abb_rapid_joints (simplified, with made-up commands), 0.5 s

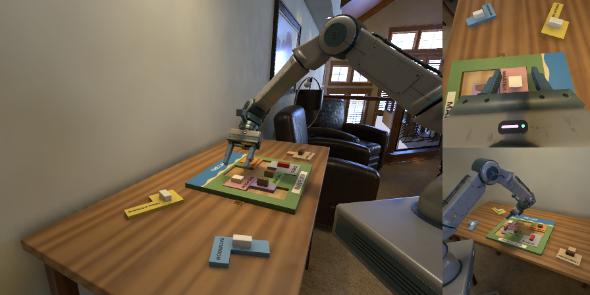R joints -29 47 4 87 42 71 46, 430 400 87, -57 44 -70, 61 79 0, 63. Torso joints 478. Camera -272 588 347, 94 -18 -27, -19 -98 1
MoveAbsJ [-28.7,47.0,4.0,87.2,42.0,71.0,46.1], v10, fine, tool0;
g_MoveTo 62.9;
Set_torso [478.0];

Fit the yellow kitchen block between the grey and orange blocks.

MoveAbsJ [-36.5,46.4,6.0,86.9,51.7,57.1,59.7], v300, fine, tool0;
